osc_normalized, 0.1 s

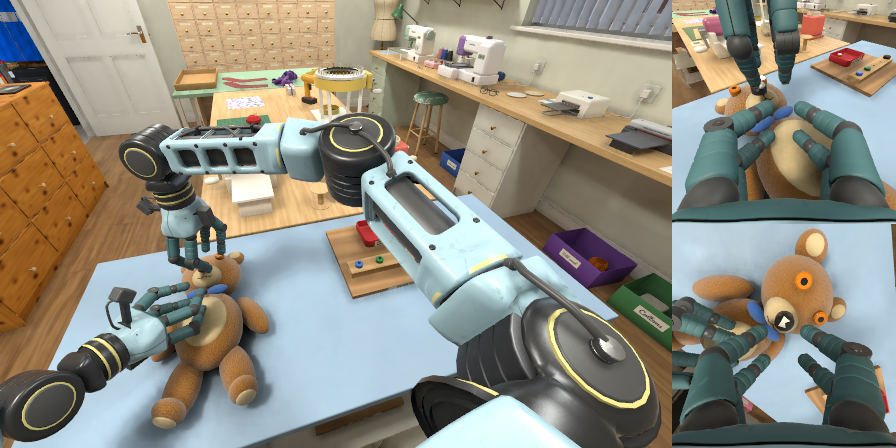R 575 -146 147, -5 -3 -100, 54 -84 0, 33, tips 19 -24 131, 19 25 131, -19 24 131, -19 -24 131. L 523 -85 116, 39 -85 -34, -91 -42 0, 19, tips 19 18 131, 19 -18 131, -19 -18 131, -19 18 131. Base. Head -44 39. Camera 116 -60 553, 55 -54 -64, -70 -72 0

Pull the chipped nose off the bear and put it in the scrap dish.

[-0.001, 0.000, -0.039, 0.000, 0.000, 0.000, 0.42, 0.000, 0.000, 0.000, 0.000, 0.000, 0.000, 0.000, 0.000, 0.000, 0.000, 0.000, 0.000, -0.002, -0.002, -0.005, 0.000, 0.000, 0.000, 0.64, 0.000, 0.000, 0.000, 0.000, 0.000, 0.000, 0.000, 0.000, 0.000, 0.000, 0.000, 0.000, 0.000, 0.000, 0.000, 0.000, 0.000]
